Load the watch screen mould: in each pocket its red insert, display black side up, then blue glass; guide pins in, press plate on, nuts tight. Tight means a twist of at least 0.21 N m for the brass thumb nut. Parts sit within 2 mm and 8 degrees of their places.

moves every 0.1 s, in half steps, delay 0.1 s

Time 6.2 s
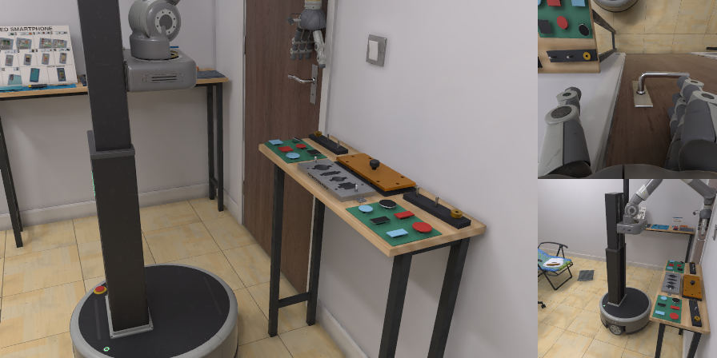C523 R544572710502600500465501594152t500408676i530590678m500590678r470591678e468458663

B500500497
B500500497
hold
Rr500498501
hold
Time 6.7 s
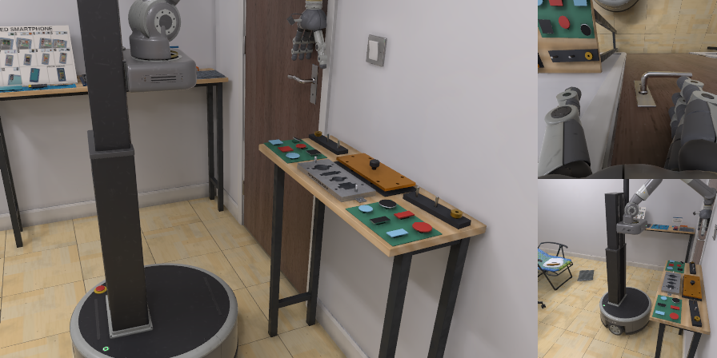C523 R544572709502600500465501594152t500408676i530590678m500590678r470592678e468458662

hold
R502502499500500500500r500498501 B500500507
R503502498 B500500517
B500500516
Rr500501500
hold
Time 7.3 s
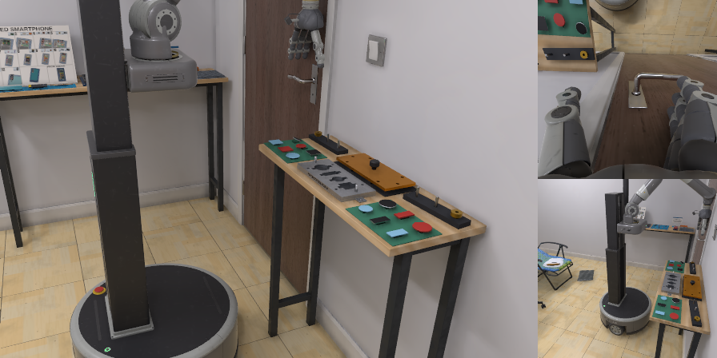C523 R541572714503600500462501593152t500407676i530590678m500590678r470590679e467458664

hold
hold
hold
hold
hold
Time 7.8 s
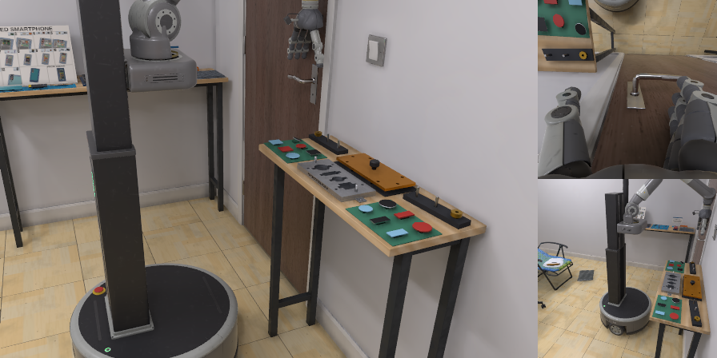C523 R541572714502600500462501593152t500407676i530590678m500590678r470591678e467458664

hold
hold
hold
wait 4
Ri500501500r500500499
Ri500508497r500507496
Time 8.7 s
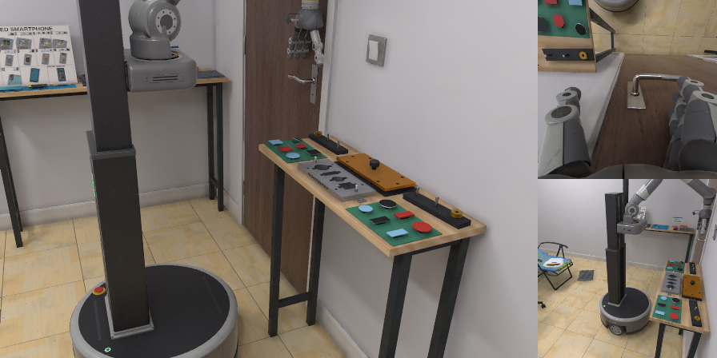C523 R541572714502600500462501593152t500407676i530590678m500590678r470591678e467458664

Ri500517491r500517491
Ri500528483r500523488
Ri500524485r500520488
Ri500518487r500516489
Ri500509492r500512490
